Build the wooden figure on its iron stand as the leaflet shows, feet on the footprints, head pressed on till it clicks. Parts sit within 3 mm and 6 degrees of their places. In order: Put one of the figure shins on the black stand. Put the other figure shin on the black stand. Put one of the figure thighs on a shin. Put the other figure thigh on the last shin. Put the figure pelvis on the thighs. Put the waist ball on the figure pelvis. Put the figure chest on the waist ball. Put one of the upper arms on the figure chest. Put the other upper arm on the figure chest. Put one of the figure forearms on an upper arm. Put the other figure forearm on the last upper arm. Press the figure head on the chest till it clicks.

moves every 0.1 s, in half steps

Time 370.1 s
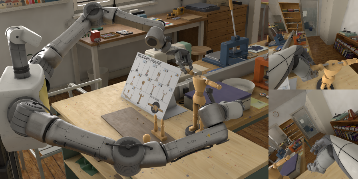C524 R587664572499539592600500501038t514523634i526578636m507578635r489543571e486663487 L557653650533585458422500438009t516468634i517434636m507451568r489453560e441588687

hold
hold
L498500499503500502500
L498502499507500504500
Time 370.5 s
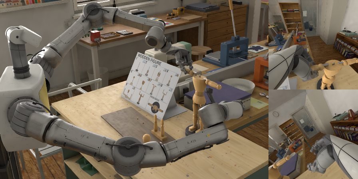C524 R587664572499539592600500501038t514523634i526578636m507578635r489543571e486663487 L557653650532585459422500438009t516468634i517434636m507451568r489453560e442588686

L497506498508500505500e518500479
L497508498508500505500
L497508498
L497510501500500500500e511518505
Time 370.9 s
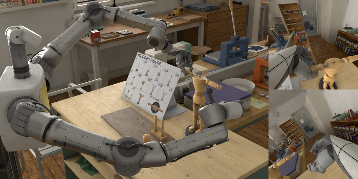C524 R587664571499539592600500501038t514523634i526578636m507578635r489543571e486663487 L557655650529588463422500438009t516468634i517434636m507451568r489453560e443587683

L496508502495500497500e508524514
L495506504493498496500e504524517
L494502501495500497500
hold
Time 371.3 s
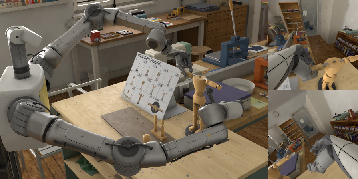C524 R587664572499539592600500501038t514523634i526578636m507578635r489543571e486664487 L557657650531586460422500438009t516468634i517434636m507451568r489453560e443590686

hold
L497498501
Lt502490498i502511497
L497500501498500499500t500496499i500504499
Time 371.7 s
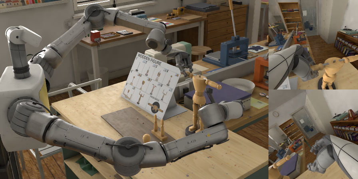C524 R587664572499539592600500501038t514523634i526578636m507578635r489543571e486663487 L557657650531586460422500438009t515468634i517434636m507451568r489453560e443590687

L497500501495500497500t500501500i499500500
L496498502493500493500i500499500
L494498501491500492500i500499500
L494498501490500494500t500501500i500499500
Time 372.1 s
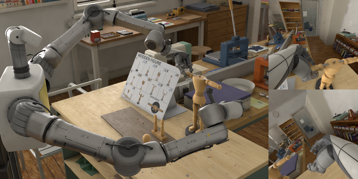C524 R587664572499539592600500501038t514523634i526578636m507578635r489543571e486664487 L557657650535583455422500438012t515470634i517432636m507451568r489453560e442590688

L494498501492500495500t500503500i500497500
Lt499506500i500492499m500501503r500501503
L497498501t499506500m500500505r500501505
Lt499503499m499501508r500501506
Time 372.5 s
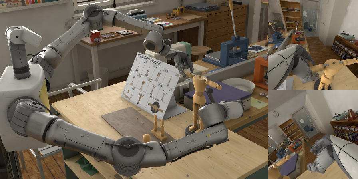C524 R587664572499539592600500501038t514523634i526578636m507578635r489543571e486664487 L557657651536581453422499438021t514475634i517425635m507452572r489454564e441591690

Lt500499500m499501508r500501506
L494496501r500501505
L488480511t500499500r500502504
L478464524498500499500i499501500m500500502
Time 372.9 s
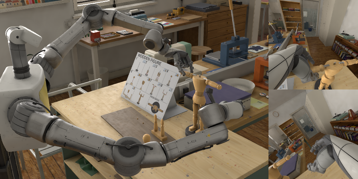C524 R587664572499539592600500501038t514523634i526578636m507578635r489543571e486664487 L556654652536580453422499438020t515474634i517424636m506453578r489456570e440591691

L460458529497500498500
L443462526495502497500
L423482510490506494500i500501500
L409510494486508491500
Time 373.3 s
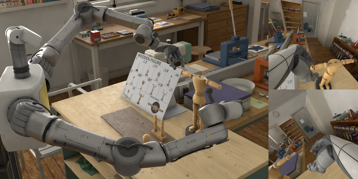C524 R587664572499539592600500501038t514523634i526578636m507578635r489543571e486664487 L543649656539576448420499440019t514474634i516424636m507454579r489457571e428588699

L407538486485508490500e449508543
L416558482486508491500e464518539
L425576483488506492500e479534537
L434586484490506494500
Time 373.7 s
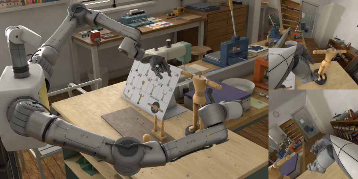C524 R587664572499539592600500501038t514523634i526578636m507578635r489543571e486663488 L527662652541568440418500443019t514474634i516424636m507454579r489457571e418591708

L440592486490506496500
L446594487492506495500
L452594491492504495500
L454594490492504495500
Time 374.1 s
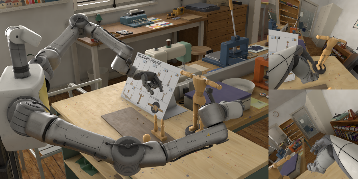C524 R587664572499539592600500501038t514523634i526578636m507578635r489543571e486663488 L517681650541563434416499446019t514474634i516424636m507454579r489457571e416608718

L455594488493504496500
L458594488494502494500e491614532
L466590486494502494500e490628527
L475586484493502496500e494622517
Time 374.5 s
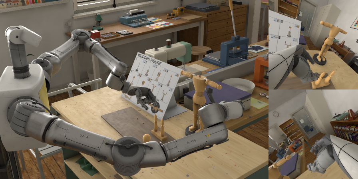C524 R587664572499539592600500501038t514523634i526578636m507578635r489543571e486663488 L509701647542559431414500448019t514474634i516424636m507454579r489457571e414630724

L488568478e503598507
L501546477e511574498
L504522483
L502508494
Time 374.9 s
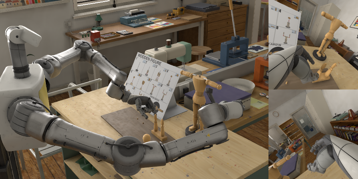C524 R587664572499539592600500501038t514523634i526578636m507578635r489543571e486663488 L509709643542557430414500449019t514474634i516424636m507454579r489457571e414645725

hold
hold
L505516484500498500500t500499500i500502500e513540491
L514534471500496500500e517574487
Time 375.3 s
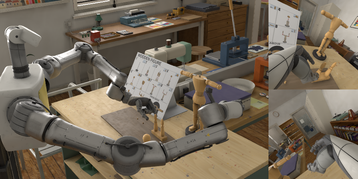C524 R587663572499539592600500501038t514523634i526578636m507578635r489543571e486663488 L510712641542558430415500448019t515474634i516425636m507454579r489457571e415648725

L516540467t500495499i500506499m500499500r500500499e516588482
L514536474t500499500i500502500m500499501r500500501e512576481
L511530476499498497500i500501500r500500501e509566482
L508526479t500496499i500505499m500500499r500500499e508556484
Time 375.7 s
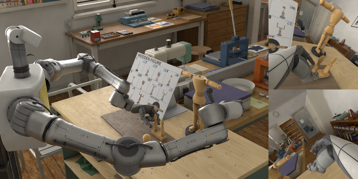C524 R587664572499539592600500501038t514523634i526578636m507578635r489543571e486663488 L514720636543557430415500447016t515472634i517427636m507453580r489457572e417664721

L504514486t500500501i500501500m500500501r499500500e506538487
Lt500499500i500502500m500500501r499500500
Li500498501m500500501r500500501
L498498499500500500500t500498500i499501500
Lt501496500i500504500
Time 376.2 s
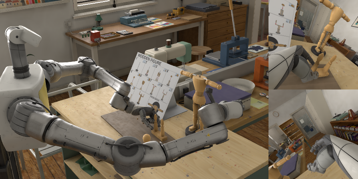C524 R587664572499539592600500501038t514523634i526578636m507578635r489543571e486663488 L514721635544557430415500447013t515470634i516429636m507453580r489457571e417668720

Li500506500
Lt501496500i501506500
Lt501497500i501506500
Lt500501500i500502499
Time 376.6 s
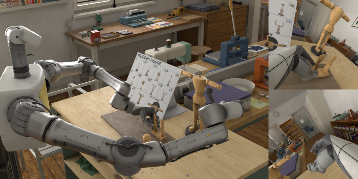C524 R587664572499539592600500501038t514523634i526578636m507578635r489543571e486663488 L514721635544557430415500447007t516467634i517435636m507453580r489457572e417668720

Lt500496499i500506498m500500499r500500499
Lt501490497i501510496m500500497r500500497
Lt501486496i502512496m500500496
Lt501487496r500500497
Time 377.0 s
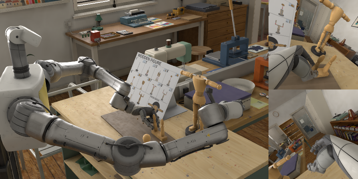C524 R587664572499539592600500501038t514523634i526578636m507578635r489543571e486663488 L514721635544557430415500447006t516466634i517436635m507453577r489457569e417668720

Lt501487496m500500497r500500497
Lt501488496m500500497r500500497
Lt501488497m500500497r500500497
L498494499t501488497m500500497r500499497
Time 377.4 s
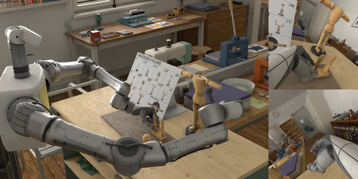C524 R587664572499539592600500501038t514523634i526578636m507578635r489543571e486663488 L514721635544557430415500447006t516466634i517436635m507452574r489457565e417668720

L498474499t501488497m500500497r500499497e503494499
L501454498t501488496m500500497r500499497e502490501
L510440492t501488496m500500497e512480500
L520434487t501488496m500500497r500499498
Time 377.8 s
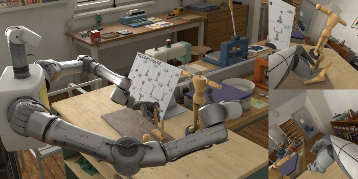C524 R587664572499539592600500501038t514523634i526578636m507578635r489543571e486664488 L516711634544557431415500447006t516466634i517436635m507452570r489455562e418666721

L533428478499498502500t501488497m500499497
L543418473501498503500
L550412470
L554410468501498503500t501488496r500499500
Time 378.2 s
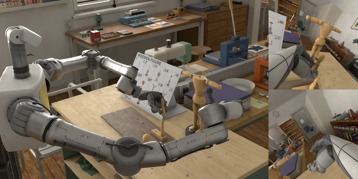C524 R587664572499539592600500501038t514523634i526578636m507578635r489543571e486664488 L526695628544558431416499446006t516466634i517436635m507451568r489455561e427657717

L554410468t501488496
L554410468499498502500t501488496e557452463
L554410468501498503500t501488497e557450458
L553410465501498503500e556454457
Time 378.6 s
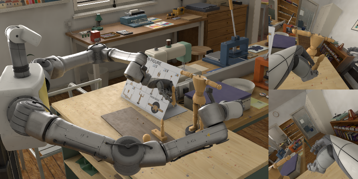C524 R587664572499539592600500501038t514523634i526578636m507578635r489543571e486663488 L538676622543559432417497444006t516466634i517436635m507451568r489454561e439646711

L555412466e555456454
L558410465500496500500
L559416467501496503500
L565420468
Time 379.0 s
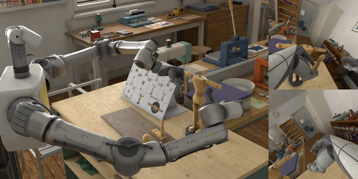C524 R587664572499539592600500501038t514523634i526578636m507578635r489543571e486663487 L551658615543560433418495443006t516466634i517436635m507451568r489454561e449637701

L575430475499498502500
L584438480499496502500
L592448485
L596454487500496500500
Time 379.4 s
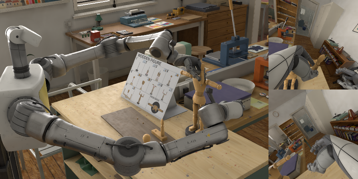C524 R587664572499539592600500501038t514523634i526578636m507578635r489543571e486663487 L570646610543561433419493442006t516466634i517436635m507451568r489454561e460631687

L591466491
L583476493
L559498497
L533516500501496498500
